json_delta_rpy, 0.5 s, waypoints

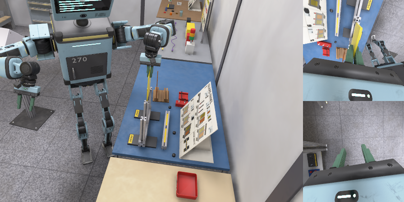R 407 -386 229, 33 -34 -88, -36 -91 21, 48. L 486 279 352, 0 0 -100, -49 -87 0, 5. Base. Camera 1479 -177 1043, -70 34 -63, 39 92 6

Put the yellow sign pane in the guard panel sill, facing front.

{"right": {"position": {"x": -0.1, "y": 0.0, "z": 0.0}, "rotation": {"roll": 0.0, "pitch": -0.1, "yaw": 0.0}}, "left": {"position": {"x": 0.3, "y": -0.9, "z": -98.1}, "rotation": {"roll": 0.1, "pitch": 0.0, "yaw": 0.5}, "grip": 0.01}, "base": {"forward": 0.1, "left": 0.1, "turn_left": 0.0}}
